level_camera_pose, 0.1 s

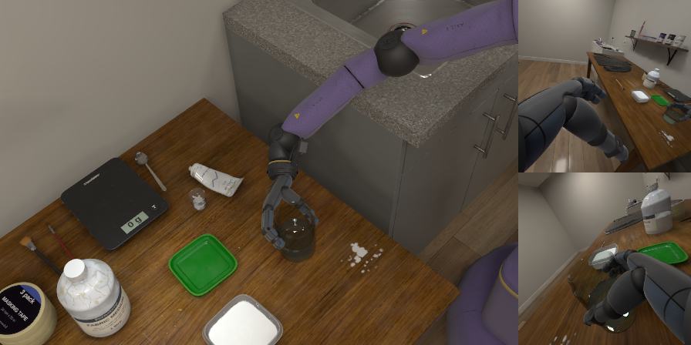R -18 1006 642, 53 43 -73, -81 0 -59, 73, tips 17 -2 106, 26 87 107, 7 87 107. L 395 815 336, -54 63 56, 72 0 70, 83, tips 17 11 104, 26 -92 107, 7 -92 107. Camera 1078, -7 78 62, 100 9 0
R495752411553543427419500441073t500500500i500500500m500500500 L599704334446563556572500570083t500500500i500500500m500500500

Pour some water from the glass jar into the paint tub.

R492746408547543423415500448058t501535498i500471498m500483500
